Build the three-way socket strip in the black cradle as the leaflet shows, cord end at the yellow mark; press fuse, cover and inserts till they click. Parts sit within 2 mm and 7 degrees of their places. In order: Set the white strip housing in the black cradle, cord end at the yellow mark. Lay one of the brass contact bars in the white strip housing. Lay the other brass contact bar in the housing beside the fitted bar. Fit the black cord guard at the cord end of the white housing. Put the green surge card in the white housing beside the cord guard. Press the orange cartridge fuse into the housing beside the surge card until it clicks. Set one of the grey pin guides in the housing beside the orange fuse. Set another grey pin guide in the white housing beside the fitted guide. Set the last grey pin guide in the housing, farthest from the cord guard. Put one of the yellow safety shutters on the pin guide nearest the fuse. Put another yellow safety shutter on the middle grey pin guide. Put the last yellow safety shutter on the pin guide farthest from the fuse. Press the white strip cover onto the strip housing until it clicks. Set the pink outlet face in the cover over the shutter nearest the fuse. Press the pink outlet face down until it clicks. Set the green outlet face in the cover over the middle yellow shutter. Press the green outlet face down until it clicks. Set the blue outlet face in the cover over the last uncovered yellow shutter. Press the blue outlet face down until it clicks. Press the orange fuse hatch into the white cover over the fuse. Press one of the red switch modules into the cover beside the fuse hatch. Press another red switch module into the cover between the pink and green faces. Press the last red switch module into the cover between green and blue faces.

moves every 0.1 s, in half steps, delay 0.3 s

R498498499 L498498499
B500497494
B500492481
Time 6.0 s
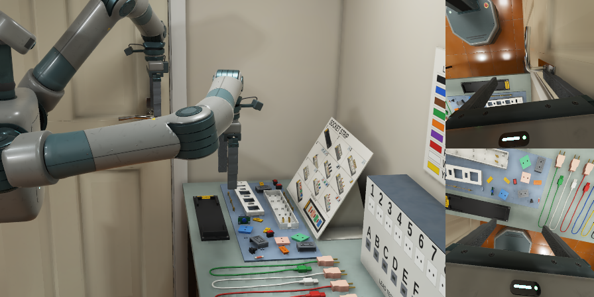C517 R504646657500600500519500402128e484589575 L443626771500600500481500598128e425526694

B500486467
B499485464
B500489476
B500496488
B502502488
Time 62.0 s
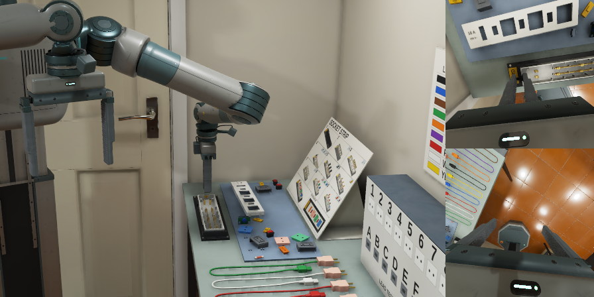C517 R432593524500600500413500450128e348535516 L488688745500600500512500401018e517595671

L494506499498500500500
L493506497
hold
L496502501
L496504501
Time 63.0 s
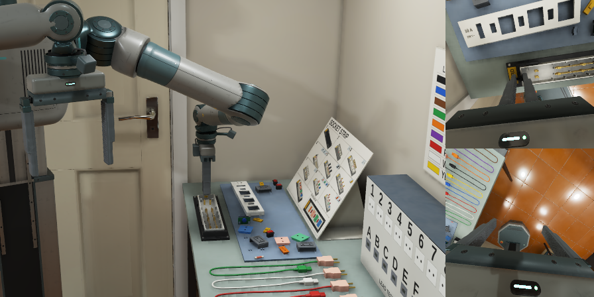C517 R432593524500600500413500450128e348535516 L487690745500600500512500401018e517596672

hold
L498506500
L498514500
L498516500
L499512502
L499506502
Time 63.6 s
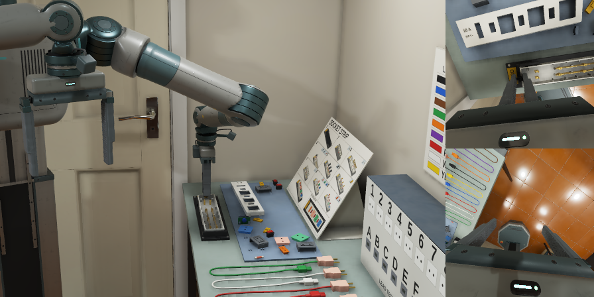C517 R432593524500600500413500450128e348535516 L487692745500600500512500401018e516596672

hold
hold
L498500500500500500510
L498500500500500500504
L496498501
L496482501
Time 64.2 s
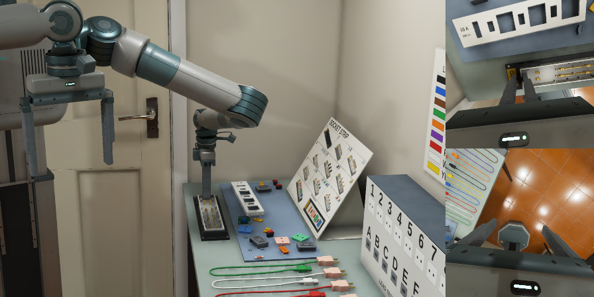C517 R432593524500600500413500450128e348535516 L487694745500600500512500401018e516597672

L498466499
L506452482
L517448459
L532456427
L544468401e497460384
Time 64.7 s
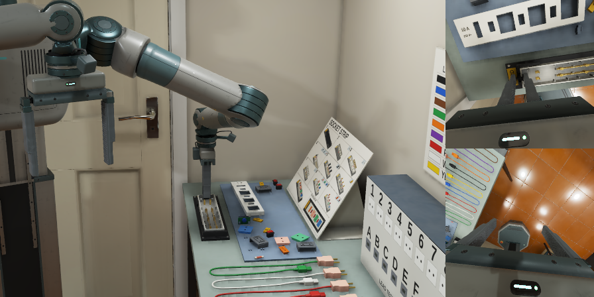C517 R432593524500600500413500450128e348535516 L487692745500600500512500401022e516596672

L553482385e490460369
L554490378e481460367
L554494378
L554496380
L553498385
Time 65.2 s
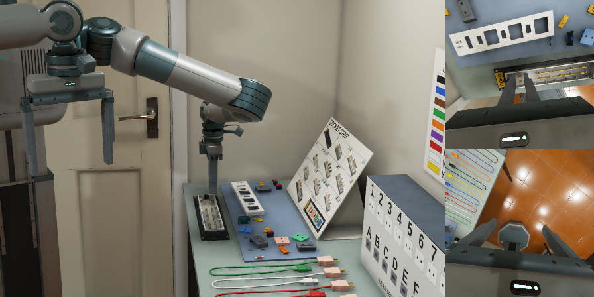C517 R432593524500600500413500450128e348535516 L494684731500600500512500401022e517589655

L550500392
L543502405
L535502422
L521502452
L509500475
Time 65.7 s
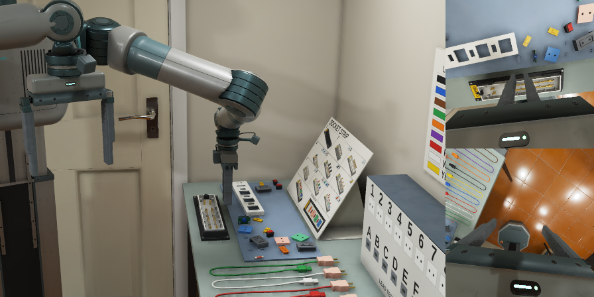C517 R432593524500600500413500450128e348535516 L505684706500600500512500401022e512579632

hold
hold
hold
hold
L502506501500498500489
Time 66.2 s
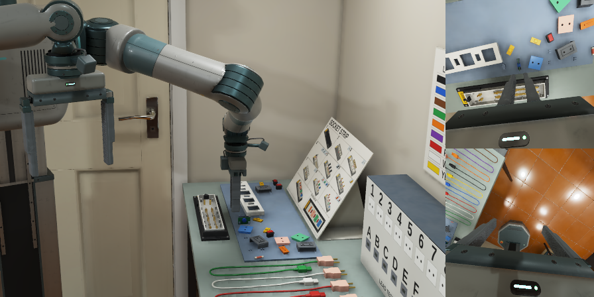C517 R432593524500600500413500450128e348535516 L510684696500600500512500401022e509574623

L509516502e495516497
L511526502e493524497
L508528500e494524499
L502528500e496518501
L500524500e496516501
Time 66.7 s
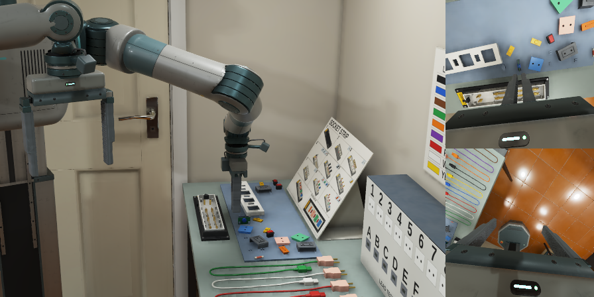C517 R432593524500600500413500450128e348535516 L511686696500600500513500401011e509575624

L498518500
L499512502
hold
hold
L498498500
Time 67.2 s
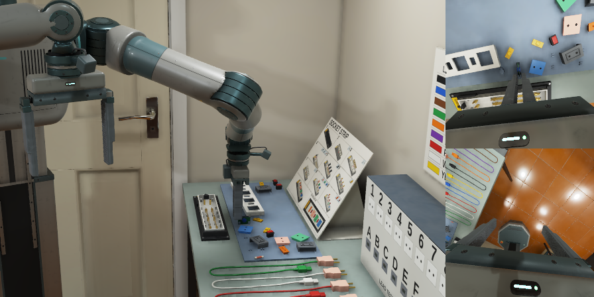C517 R432593524500600500413500450128e348535516 L512692696500600500513500401011e508579624

hold
hold
L498498500500500500489
hold
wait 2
L498490500
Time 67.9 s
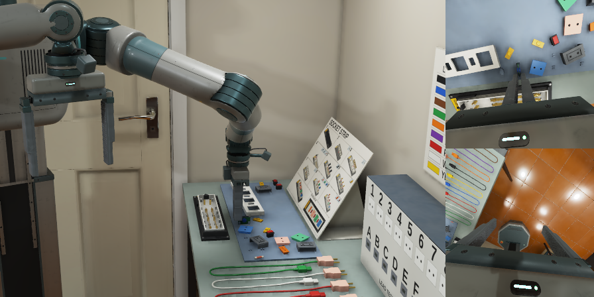C517 R432593524500600500413500450128e348535516 L512692696500600500513500401001e508580625

L498474500
L490456511
L479444525
L461444552
L443456579
L427472599
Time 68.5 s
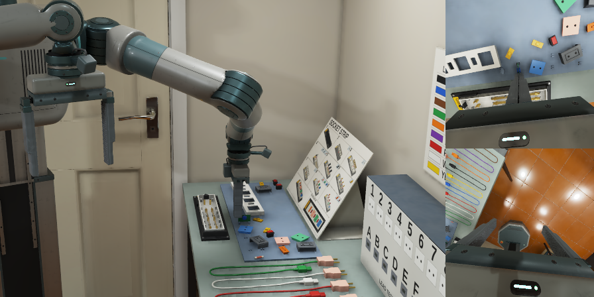C517 R432593524500600500413500450128e348535516 L513690696500600500513500401000e509578624

L419484611e527550590
L418492614
L416498614500502500500
L419502610
L425508602
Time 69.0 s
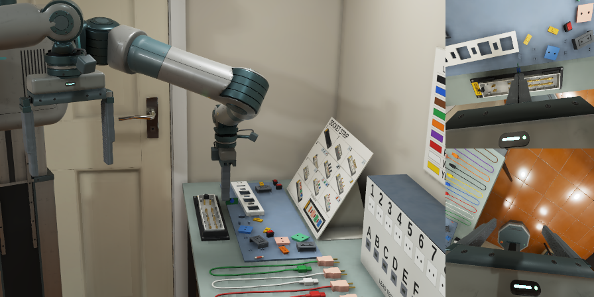C517 R432593524500600500413500450128e348535516 L501681711500600500513500401000e514579636

L438516585
L453526562e497540566
L470526538
L484518518
hold
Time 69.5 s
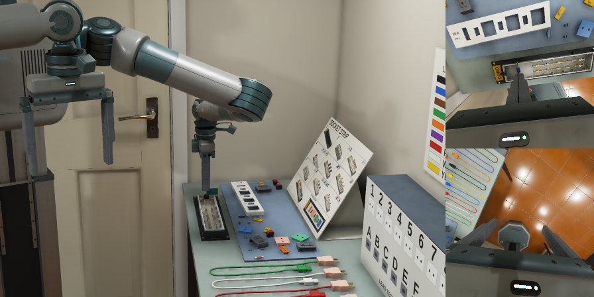C517 R432593524500600500413500450128e348535516 L486683733500600500512500401000e518590660

hold
hold
hold
L499502502
L498506500
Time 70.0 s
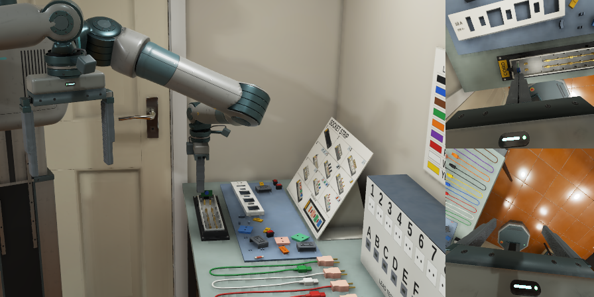C517 R432593524500600500413500450128e348536516 L482686738500600500512500401000e517594666

L498508500
L498508500
L498508500
L496508501
hold
hold
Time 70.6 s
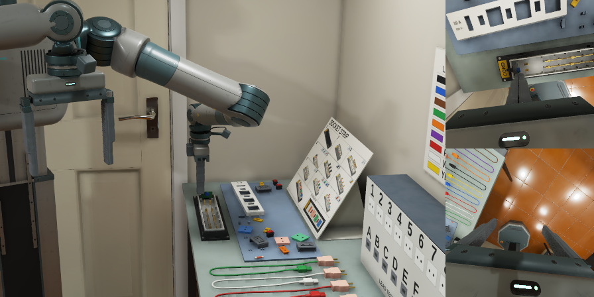C517 R432593524500600500413500450128e348536516 L482688738500600500512500401000e517595666

hold
L498506500
L498512500
L498514500
L498512500
hold
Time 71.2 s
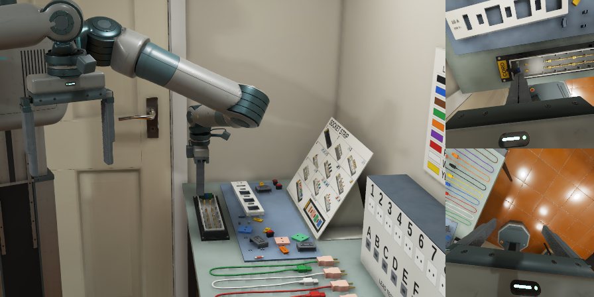C517 R432593524500600500413500450128e348535516 L482689738500600500512500401000e516596666

hold
hold
L498500500500500500512
hold
hold
L498500500
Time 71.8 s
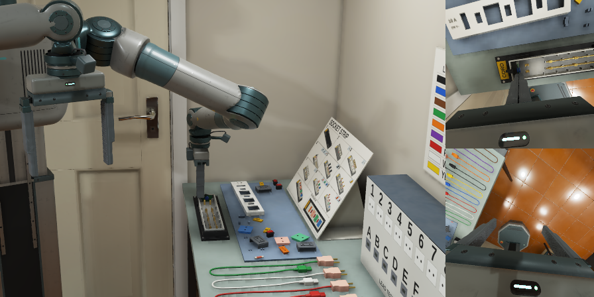C517 R432593524500600500413500450128e348535516 L482691738500600500512500401000e516596666

L498492500
L498476500
L505466486500506498500
L516466461500518498500
L531476429500540500500
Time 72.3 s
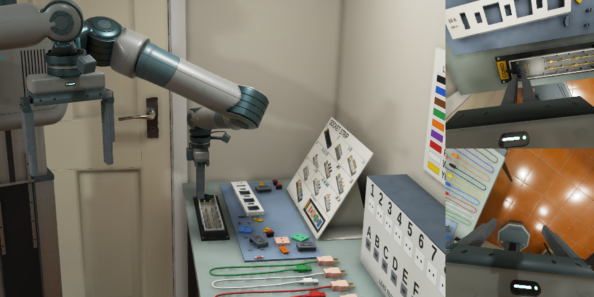C517 R432593524500600500413500450128e348536516 L482691738500600500512500401012e516596666

L542486400500562500500e467502360
L552494383500582500500
L555496376500596498500
L555498378500606498500
L552498383500610498500
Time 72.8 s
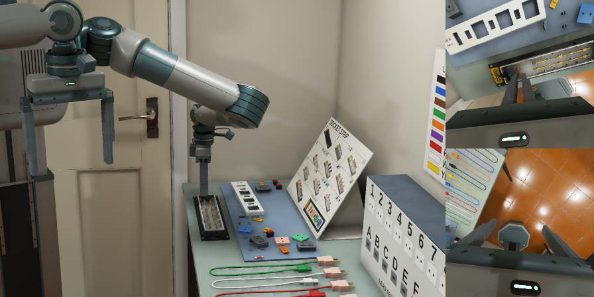C517 R432593524500600500413500450128e348535516 L486686731500600500499500400012e515594654

L551500385500610500500
L549500388500610500500e406520380
L548500390500610500500e403524393
L547498392500612498500
L547498392500612498500
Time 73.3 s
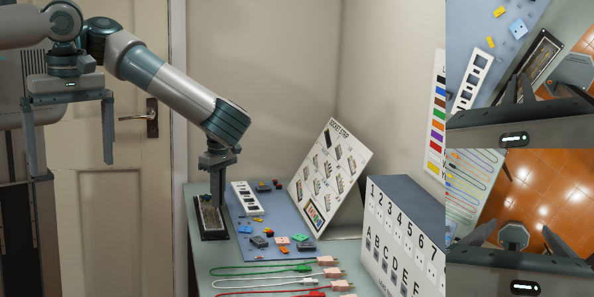C517 R432593524500600500413500450128e348535516 L497686706500600500435500424012e500597623

L547498392498612499500
L548498390498610500500
L550498390500610500500
L551498385500610500500
L552498381500610498500
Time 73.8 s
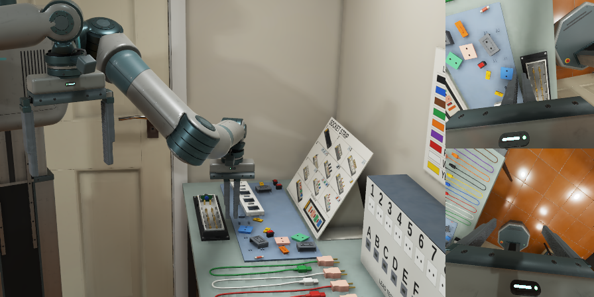C517 R432593524500600500413500450128e348535516 L509686681500600501400500502012e481601603

L554500378498604499500
L552502381498594499500
L547504394500576500500
L539508413500558500500
L528510436500538498500
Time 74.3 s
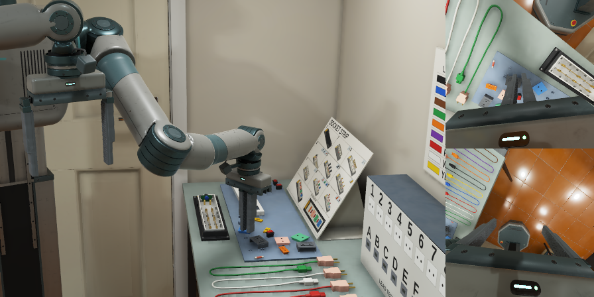C517 R432593524500600500413500450128e348535516 L520686658500600500431500572012e466604594

hold
hold
L500498498
hold
hold
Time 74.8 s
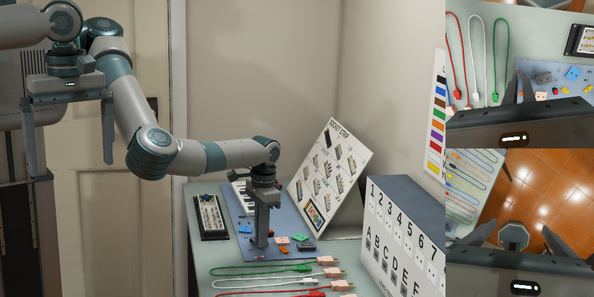C517 R432593524500600500413500450128e348535516 L528687641500600501464499593012e460606592

L496508499500502500500
L491518498
L489530496
L489532498500502500500
L494532499
L496528501
